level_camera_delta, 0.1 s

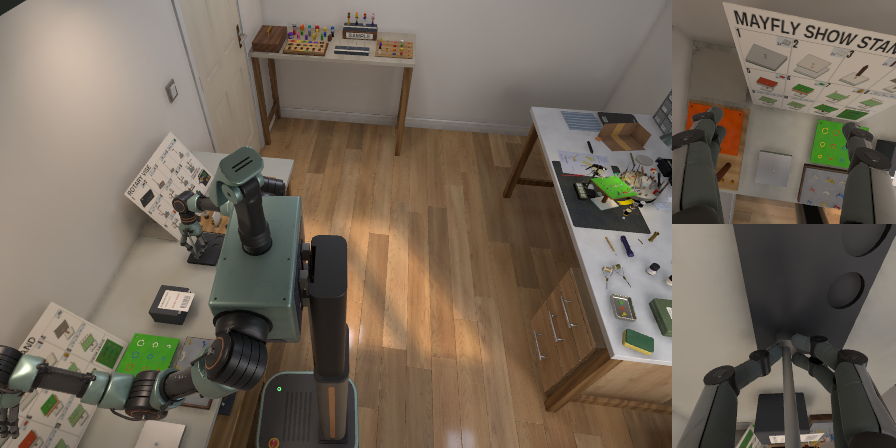R -581 1336 1024, 0 96 -29, 100 -2 -8, 9, tips 0 -11 143, 12 16 145, -12 16 146. L -782 1060 338, -29 96 0, 1 0 100, 126, tips 0 75 145, 12 -74 147, -12 -74 147. Base. Camera 1384, 0 75 66, 100 0 0

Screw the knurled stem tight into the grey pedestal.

R499504498499501500491t500504498i500494498m500494497 L499500501 B500500500
